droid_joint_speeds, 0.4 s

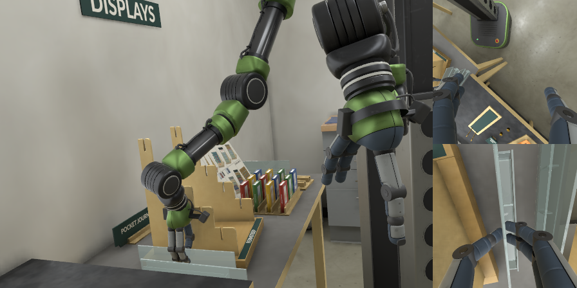R joints -27 27 38 -17 -99 -26, 491 -43 61, 2 4 -100, 56 83 4, 0, tips 0 -8 144, 12 7 146, -12 7 146. L joints 49 -6 129 -16 -103 -145, 282 463 325, 0 -26 -97, -1 97 -26, 126, tips 0 75 145, 12 -74 147, -12 -74 147. Torso joints 781. Base. Camera 559 921 504, -19 -97 -16, -97 21 -11

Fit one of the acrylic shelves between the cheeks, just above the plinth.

[-0.35, -0.52, 1.14, -0.49, -0.36, -0.15, 1.00, 0.000, 0.000, 0.000, 0.000, 0.000, 0.000, 0.000, 0.000, 0.000, 0.01, 0.00, 0.00, 0.00, 0.00, 0.00, 0.00, 0.000, 0.000, 0.000, 0.000, 0.000, 0.000, 0.000, 0.000, 0.000, 0.000, 0.000, 0.000, 0.000]
